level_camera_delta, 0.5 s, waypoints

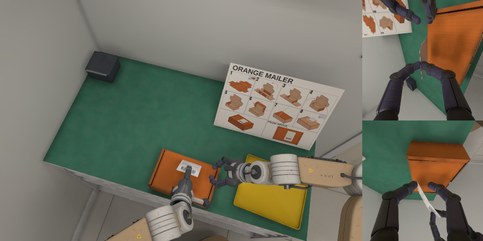R 120 952 224, -51 84 21, -33 3 -94, 21, tips 0 -19 146, 0 18 147. L 23 908 211, 14 69 71, -23 72 -66, 0, tips 0 3 144, 0 -7 145. Base. Camera 1896, 0 91 41, 100 0 0

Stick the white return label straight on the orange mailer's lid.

R500500500500500500501t500500500i500500500 L497533493500500500500t500475483i500542467 B500500500
